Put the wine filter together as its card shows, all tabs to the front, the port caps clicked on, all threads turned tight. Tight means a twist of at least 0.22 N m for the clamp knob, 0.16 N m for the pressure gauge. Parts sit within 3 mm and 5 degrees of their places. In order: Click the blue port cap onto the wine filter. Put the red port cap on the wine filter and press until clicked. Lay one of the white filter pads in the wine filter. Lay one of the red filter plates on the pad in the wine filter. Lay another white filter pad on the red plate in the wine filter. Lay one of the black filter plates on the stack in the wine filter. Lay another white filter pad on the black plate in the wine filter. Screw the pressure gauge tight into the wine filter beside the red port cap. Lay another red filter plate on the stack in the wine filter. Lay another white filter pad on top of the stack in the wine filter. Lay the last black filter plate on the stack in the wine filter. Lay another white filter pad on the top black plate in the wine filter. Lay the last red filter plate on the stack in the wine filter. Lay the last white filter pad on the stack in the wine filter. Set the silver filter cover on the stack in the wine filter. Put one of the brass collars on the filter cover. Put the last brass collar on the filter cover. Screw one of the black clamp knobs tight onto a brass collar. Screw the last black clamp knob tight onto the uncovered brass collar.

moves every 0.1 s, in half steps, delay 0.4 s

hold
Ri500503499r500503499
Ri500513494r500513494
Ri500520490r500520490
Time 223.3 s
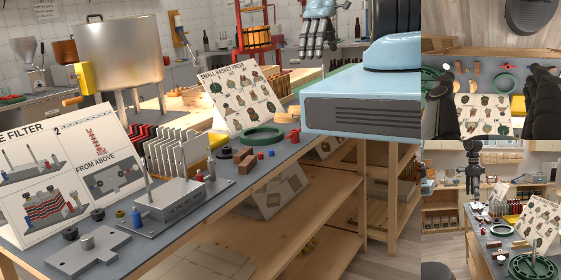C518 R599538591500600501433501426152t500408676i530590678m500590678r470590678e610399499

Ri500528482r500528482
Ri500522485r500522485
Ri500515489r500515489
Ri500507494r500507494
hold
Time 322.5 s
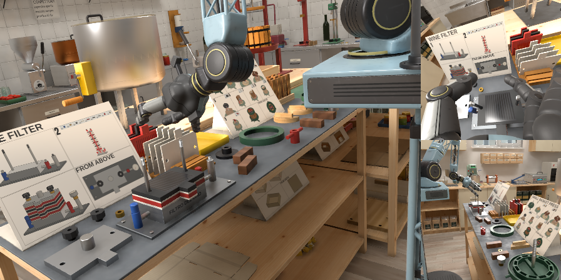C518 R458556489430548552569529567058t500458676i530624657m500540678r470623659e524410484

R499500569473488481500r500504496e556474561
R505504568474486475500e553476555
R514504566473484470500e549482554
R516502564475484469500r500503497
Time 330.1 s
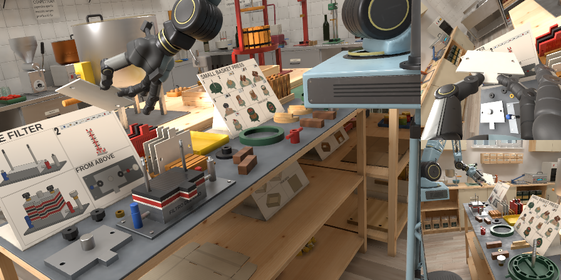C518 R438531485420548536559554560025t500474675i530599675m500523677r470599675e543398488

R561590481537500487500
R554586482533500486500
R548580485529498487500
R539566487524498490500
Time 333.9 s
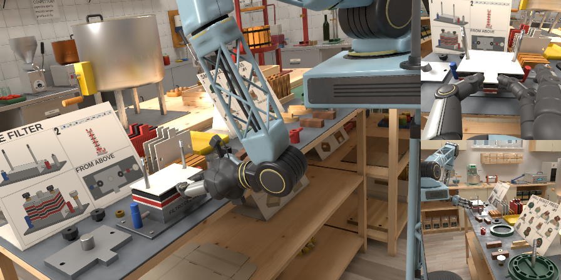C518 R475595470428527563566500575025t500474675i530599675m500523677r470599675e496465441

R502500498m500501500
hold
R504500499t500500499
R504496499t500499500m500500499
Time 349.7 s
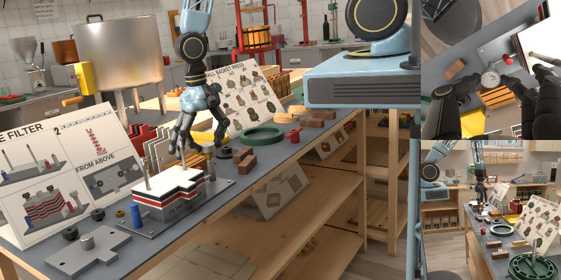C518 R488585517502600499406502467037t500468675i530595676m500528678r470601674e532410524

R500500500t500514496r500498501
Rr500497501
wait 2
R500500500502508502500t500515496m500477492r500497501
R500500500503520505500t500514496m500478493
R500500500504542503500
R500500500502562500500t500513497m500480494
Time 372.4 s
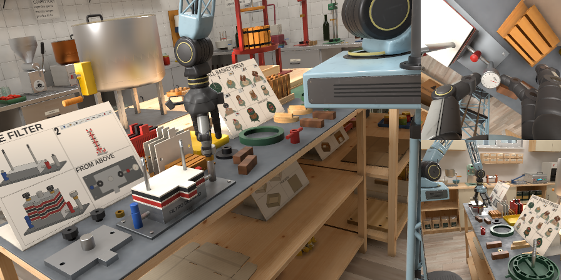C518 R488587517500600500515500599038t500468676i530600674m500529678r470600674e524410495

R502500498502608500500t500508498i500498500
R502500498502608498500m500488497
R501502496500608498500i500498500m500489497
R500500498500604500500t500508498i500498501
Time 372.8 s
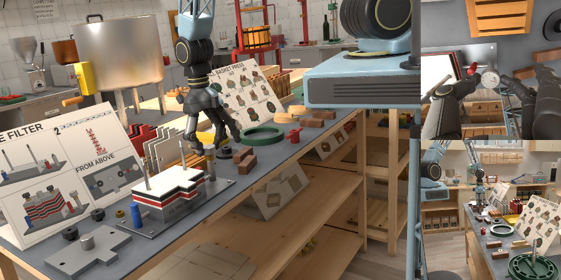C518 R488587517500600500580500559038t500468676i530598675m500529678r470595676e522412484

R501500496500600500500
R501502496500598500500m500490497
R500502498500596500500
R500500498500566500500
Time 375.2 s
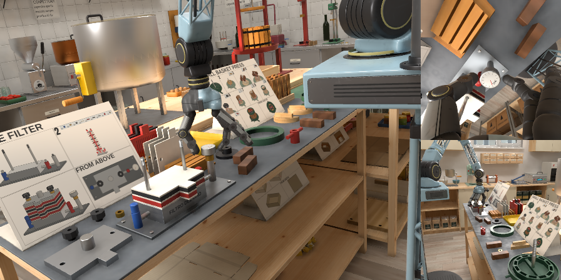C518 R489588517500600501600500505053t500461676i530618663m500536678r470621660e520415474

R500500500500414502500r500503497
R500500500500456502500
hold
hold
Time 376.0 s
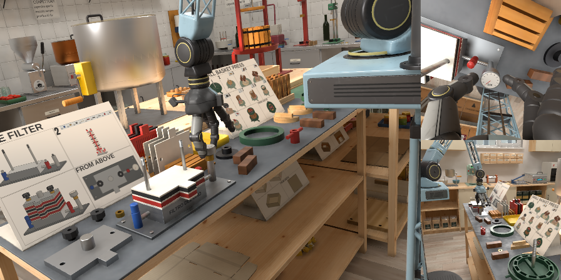C518 R488588517500600501542500591052t500461676i530625657m500536678r470625656e523411491

R502500500500526500500t500505500m500495500
R502500500500546500500t500503499i500499501m500495499r500499501
R502500498500566500500t500510497i500496504m500484495r500494505
R500500498500580500500t500517495i500493506m500475491r500493506
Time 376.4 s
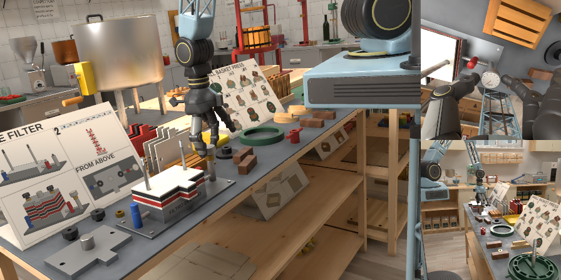C518 R488588517500600500545500589044t500465676i530625657m500532678r470625656e523411491

R500500500500586500500i500492507r500493506
R500498500500584500500i500490508m500477492r500492506
R500498500500568500500t500514496i500492506m500479493r500492506
R500498500500550500500m500481494r500492506e493512462
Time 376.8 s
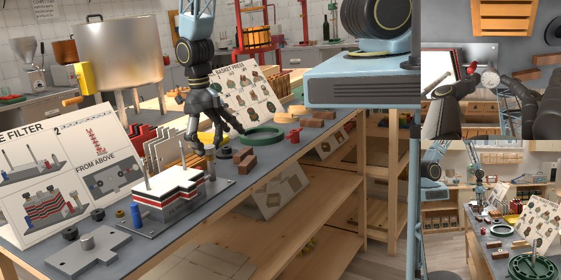C518 R489588517500600500574500567038t500467676i530623658m500529678r470622659e523412487

R500498500500540500500t500513496i500496503r500492505
R500498498500538500500t500512497i500497502m500482495r500492505
R500498500500538500500m500483495r500492505
R500498500500538500500r500492505
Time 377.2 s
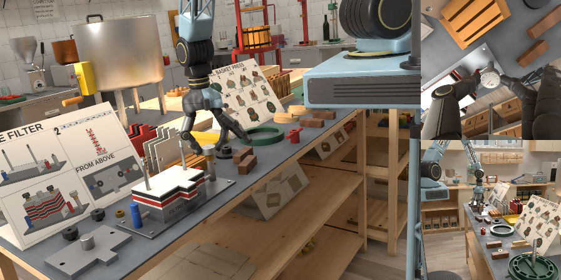C518 R489588517500600500598500519037t500468676i530612668m500528678r470613666e521414479

R500498498500538500500t500511497r500493504
R502500498500538500500i500499500m500484495r500496502
R502498500500530500500
R500498500500520500500i500498501r500499500
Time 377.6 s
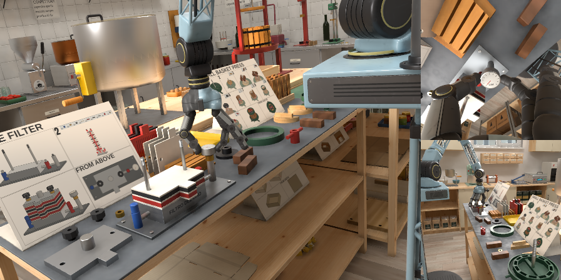C518 R488588517500600500600500495037t500468676i530608670m500529678r470605671e520416473

R500500500500494500500i500495503r500498500
hold
R502500502r500497501
hold
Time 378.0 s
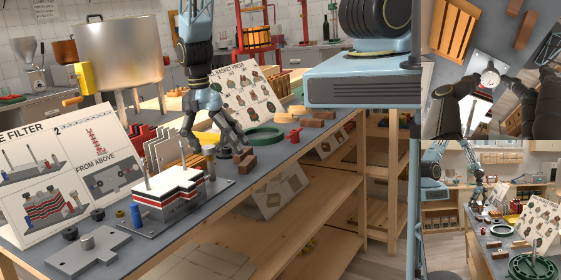C518 R488588517500600500595500470038t500468676i530606671m500529678r470599675e519417469

hold
R502500500500506500500t500513496m500482494
R502500500500512500500t500516495i500499500m500477492
Rt500517495m500476492
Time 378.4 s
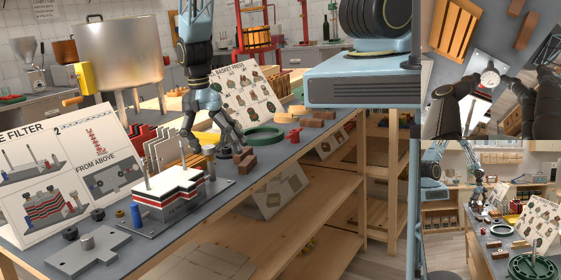C518 R488588517500600500596500473038t500468676i530602674m500529678r470596676e519417469

R502500502500504500500i500499500
Ri500497501
Ri500496502
Rt500513497i500497501m500482495
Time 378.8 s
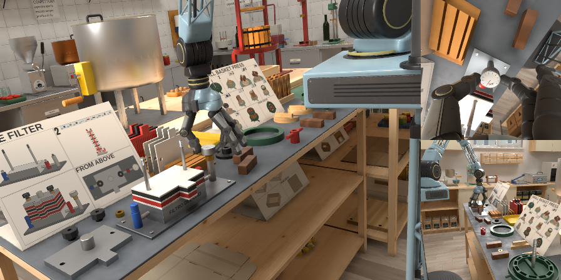C518 R488588517500600500595500468037t500468676i530601674m500528677r470595676e519417469

R502498502t500504499i500501500m500494499
Rt500499500i500503499m500501500
R502498502
R502496502t500499500
R500496500m500500499
R500492500t500497500m500502500
R500476500t500493500i500508495m500508500r500510495
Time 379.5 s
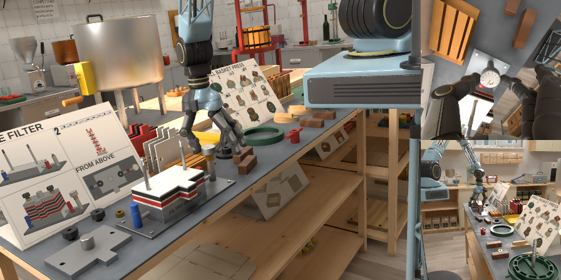C518 R488588517500600500595500468040t500466676i530600674m500530678r470595676e519417469

R498458502500498500500t500491499i500514491m500510500r500519489
R485440515498490498500t500495500i500519487m500507500r500520488
R467434536497480495500i500515489r500519487
R441444564491464492500i500511491r500513491
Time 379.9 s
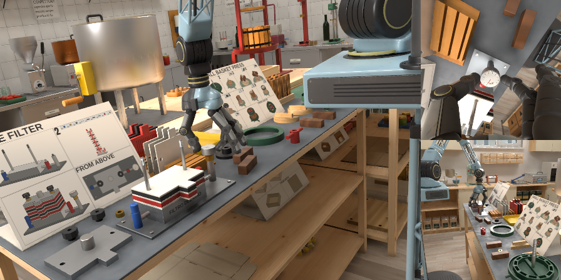C518 R488586517500600500595500468043t500465676i530601674m500531678r470595676e520417468

R421460585487452491500r500509493
R408474599485446491500i500504497
R406484600485444491500
R408492599485442493500
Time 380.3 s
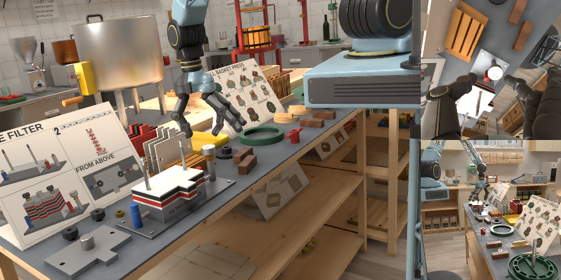C518 R484574521502600498597498477058t500458676i530619661m500539678r470618662e525412467

R408498601483444495500e432568591
R408500599480446496500
R411502595480448498500
R416500590480450500500
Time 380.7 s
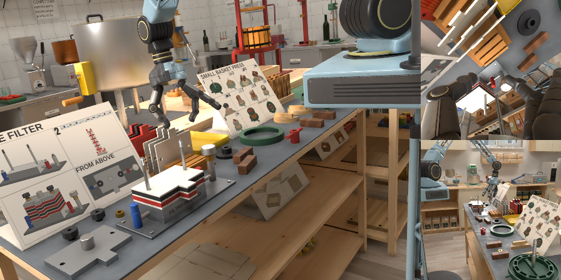C518 R466569541511599491598490516058t500458676i530625657m500539678r470624657e515419481

R420498587480452500500
R429500576482460501500
R437508563485468501500
R455516542491480502500
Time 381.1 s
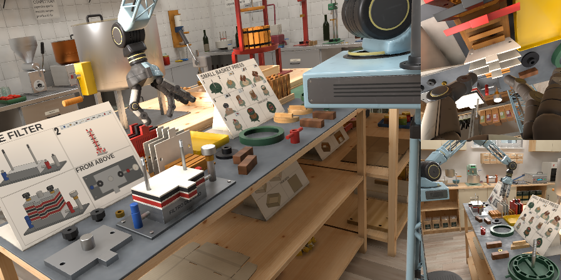C518 R448569560520597483584492554058t500458676i530625657m500539678r470624657e502434500

R475522524496490501500
R488518508
hold
hold
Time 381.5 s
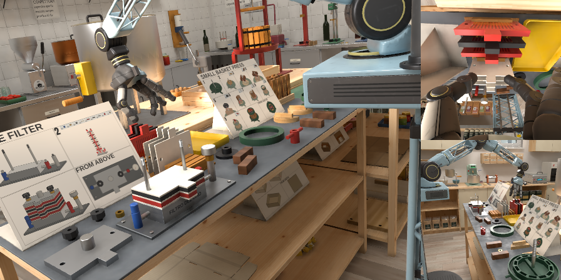C518 R435569574526594479568498574058t500458676i530625657m500539678r470624657e494451519

hold
hold
R502522500t500501500
R504540501t500504500m500496500
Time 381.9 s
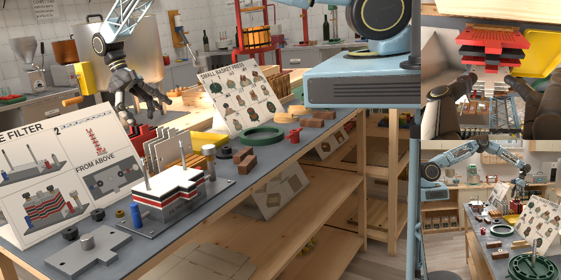C518 R432572578527594478564500577058t500458676i530625657m500539678r470624657e492457524

R504548501t500508500m500493500
R502536500500500502500t500510500m500490500
R502518500t500512500m500489500
Rt500512500m500489500
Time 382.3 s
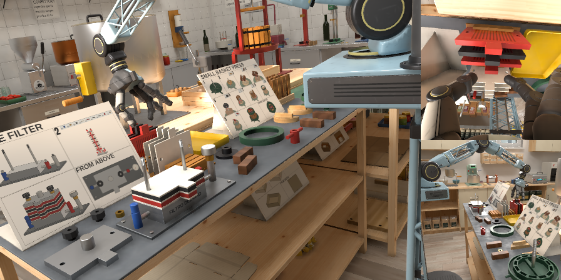C518 R432575577526594478564500577057t500459676i530625657m500539678r470624657e492458524

Rt500512500m500489500
Rt500503499m500496499
Rt500508497i500497502m500486495r500495504
Rt500516493i500494505m500474489r500493506
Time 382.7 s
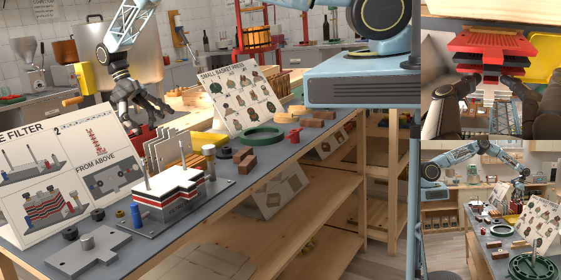C518 R433581577526594478564500577036t500469676i530625657m500529678r470624657e491461525

R500500500t500521491i500493506m500469486r500493506
Ri500492506r500492506
Rt500521492i500492506m500468486r500492506
Ri500492506r500492506
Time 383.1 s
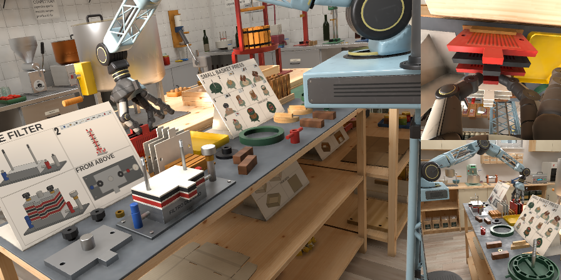C518 R433581577526594478564500577027t500474676i530622659m500524678r470622659e491461525

Ri500492505r500492505
Ri500492505r500492505
Ri500492505r500493504
Ri500492504r500493504
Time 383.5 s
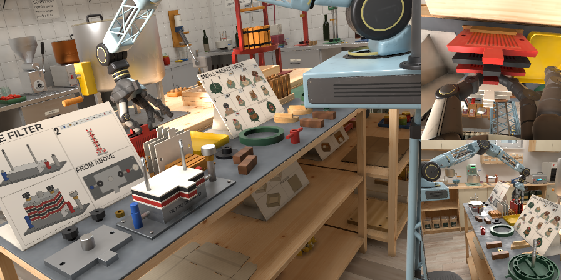C518 R432581577526594478564500577025t500475675i530614665m500524677r470614666e491461525

hold
Ri500496502r500495502
Ri500495502r500496502
Re504496509
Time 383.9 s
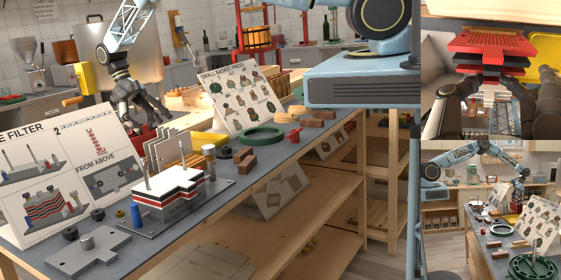C518 R432581577526594478564500577025t500475675i530604672m500524677r470604672e491461525

Rr500496501e512490525
Re518486536
Re519484538
Re519486538
Re519488538
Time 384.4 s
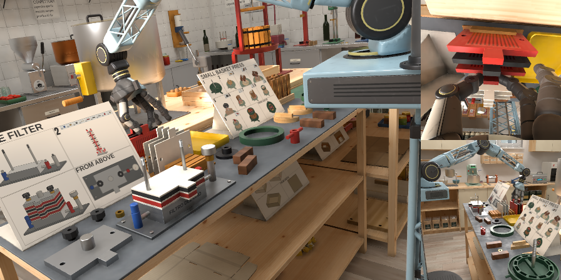C518 R432581577526594478564500577025t500475675i530596675m500524677r470598675e491461525

Re521490539
Re521492541
Re521494539
Re519496538
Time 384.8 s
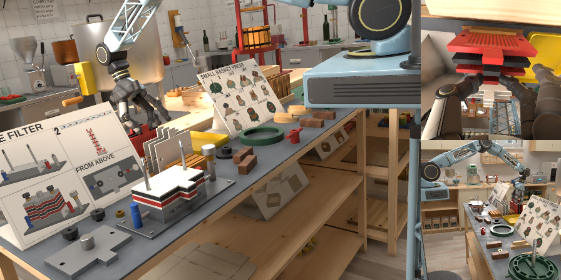C518 R432581577526594478564500577025t500475675i530595676m500524677r470594676e495458532

Re521496539
Re521498541
Re521500539
R500484500
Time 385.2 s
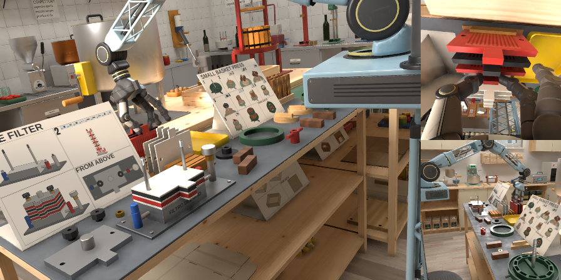C518 R432581577526594478564500577025t500475675i530595676m500524677r470594676e499456540

R502464500e517480509
R500434498e518466499
R502412500
R500388502
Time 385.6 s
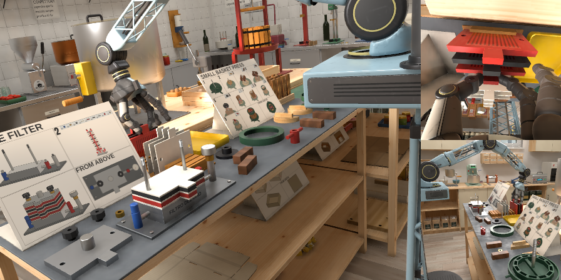C518 R432581577526594478564500577025t500475675i530595676m500524677r470594676e503456548

R500374500
R508372489498502500500
R523380476496502501500
R544408451493506505500e570414497
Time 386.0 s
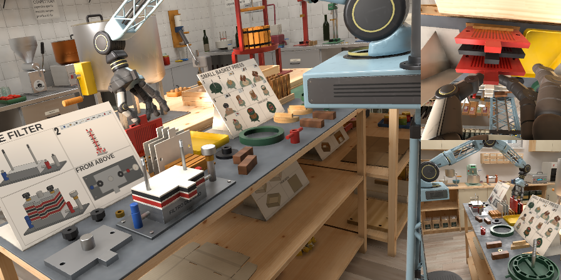C518 R432570577525594478564501576025t500475675i530595676m500524677r470594676e507450548

R560440428490510510500e587406502
R569468417489512514500e593404491
R567480417490514520500
R563486416491514525500
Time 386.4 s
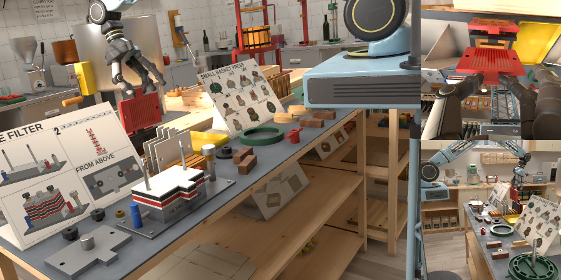C518 R434545575524594477565502576025t500475675i530595676m500524677r470594676e514436544

R562488418495516528500
R558490417498518530500
R555492413500520533500
R552494410504520533500
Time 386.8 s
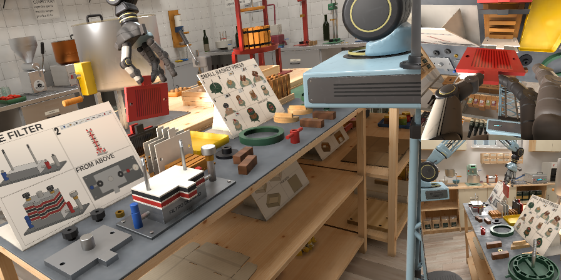C518 R446536560512595470570513570025t500475675i530595676m500524677r470594676e532416541

R550496410510522534500
R546498407514520535500
R543500404518518534500
R537502403522518533500
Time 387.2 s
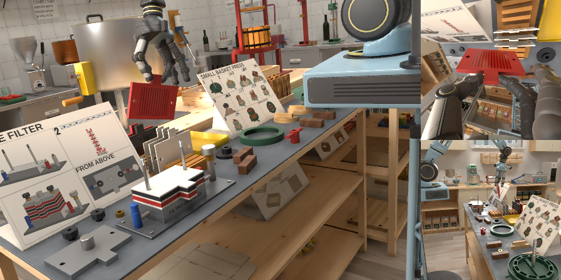C518 R457534542488594468574530561025t500475675i530595676m500524677r470594676e552400532

R532504406527516530500
R527506411530512524500
R522508417531508520500e518492450
R517508420531506520500
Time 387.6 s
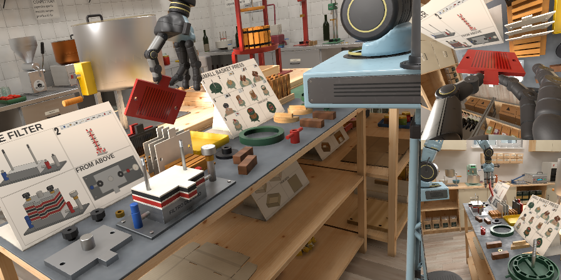C518 R466534523462590481573542554025t500475675i530595676m500524677r470594676e571389516

R515512430534504515500
R510510435534502513500
R508514436535502511500
R508516436535502511500
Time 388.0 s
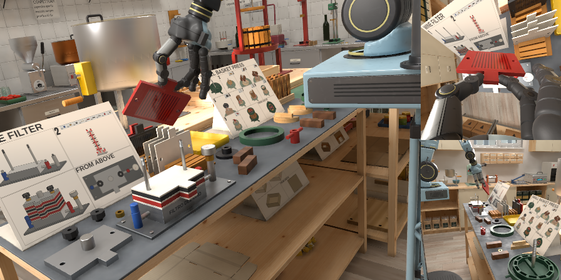C518 R471535507447585500570544556025t500475675i530595676m500524677r470594676e579385503

R507522444533500508500
R506528448536500505500
R503532452536500505500
R503534452536500505500
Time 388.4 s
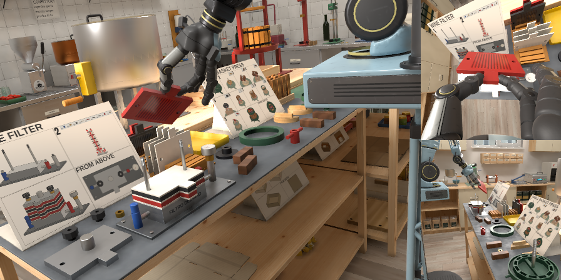C518 R473538492438575523567536565025t500475675i530595676m500524677r470594676e572387499

R505536454536498505500
R504540456538498503500
R504540460534498502500
R499536471522500502500e418566450
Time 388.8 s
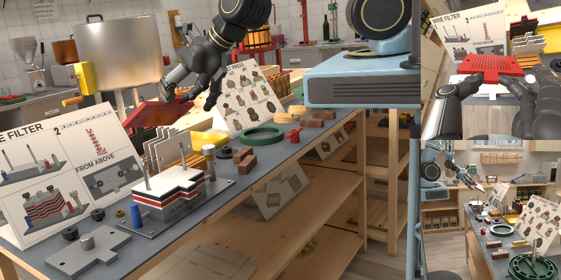C518 R475543481436566540566521572025t500475675i530595676m500524677r470594676e550394496

R499526484512500502500e448546472
hold
R500504500
R500498500
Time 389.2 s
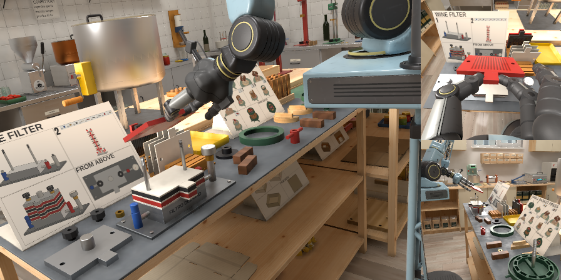C518 R475549474435555552565505576025t500475675i530595676m500524677r470594676e526409484

hold
hold
hold
R502512500500502500500
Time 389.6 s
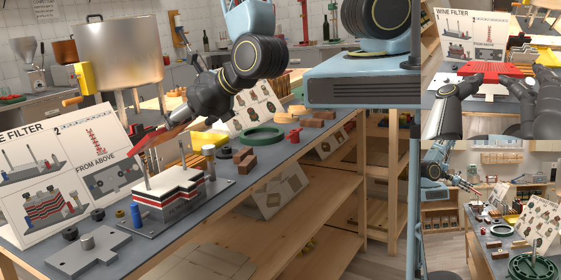C518 R475554470434550556565500576025t500475675i530595676m500524677r470594676e519415481

R502526502
R500538502
R500540500
R500540500
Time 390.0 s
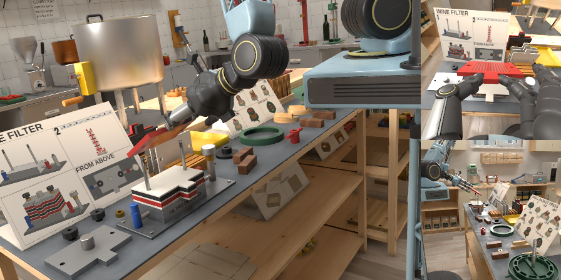C518 R475554470434550556565500576025t500475675i530595676m500524677r470594676e519415481

R500540500
R500536500
R502530498
R502526500
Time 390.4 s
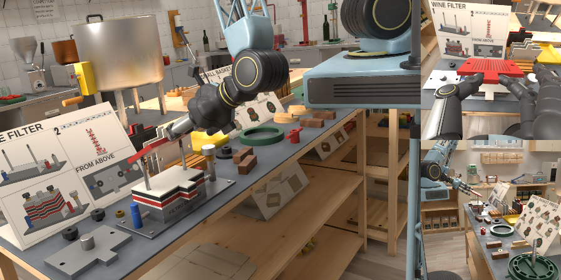C518 R475562471435550557566500575025t500475675i530595676m500524677r470594676e513421479

R502528500
R500530500500500500500
R500532500
R500530500
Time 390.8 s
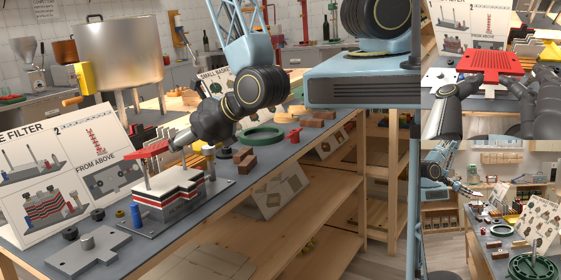C518 R475569471434550557566500575025t500475675i530595676m500524677r470594676e507428476

R500528500
R500516500
R502506500
hold
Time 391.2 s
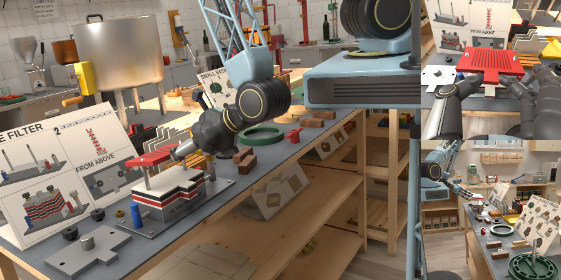C518 R475575471434549557566500575025t500475675i530595676m500524677r470594676e503434474

hold
R500520500
R500542500
R500560500
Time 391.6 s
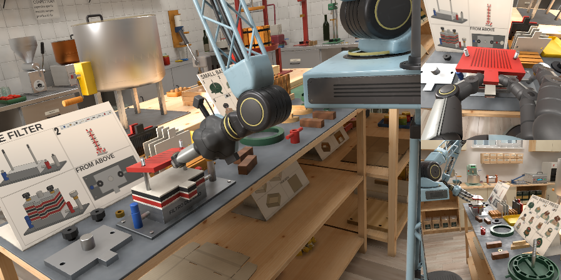C518 R475578471434549557566500575025t500475675i530595676m500524677r470594676e500438473

R502562498
R502552498
R502534500
R502516500
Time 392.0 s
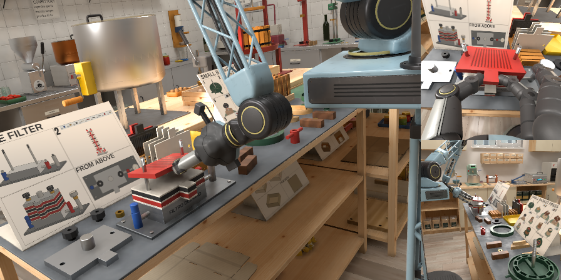C518 R475582471434549557566500575025t500475675i530595676m500524677r470594676e498442472

R500504500498500500500
R500500500
hold
Rt500515495m500475490
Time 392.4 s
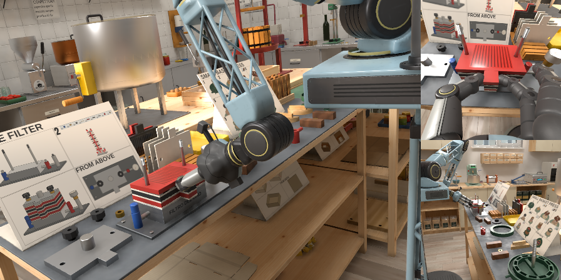C518 R475593470434549557566500575025t500475675i530595676m500524677r470594676e492453469

Rt500505499m500491498
R502500500t500499500m500500501
R502500498m500501500
R502498498t500500499
R502498498t500500499m500500499
R504496499t500497500i500504498m500502500r500504498
R507480495t500492500i500512494m500507500r500512494
